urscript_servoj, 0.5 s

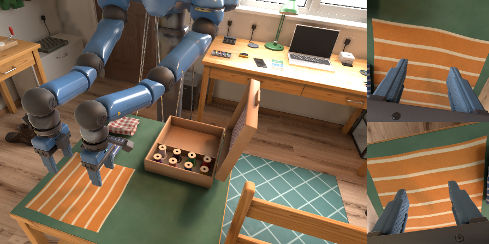R joints -12 70 35 -1 -105 -79, 726 -95 877, 0 0 -100, -100 -1 0, 60. L joints -13 69 35 1 -104 -77, 723 53 875, 0 0 -100, 100 0 0, 60. Torso joints 480. Base. Camera 1122 377 1465, -77 -17 -62, -28 96 8
servoj([-0.2069, 1.2138, 0.6025, -0.0133, -1.8276, -1.3725]) # right
rq_move(92) # right
servoj([-0.2192, 1.2053, 0.6051, 0.0192, -1.8193, -1.3450]) # left
rq_move(92) # left
set_torso([0.480])
set_base([0.000, 0.000, 0.0000])

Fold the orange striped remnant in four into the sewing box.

servoj([-0.2058, 1.2206, 0.6178, -0.0135, -1.8499, -1.3739]) # right
servoj([-0.2207, 1.2111, 0.6236, 0.0190, -1.8431, -1.3432]) # left
set_torso([0.428])
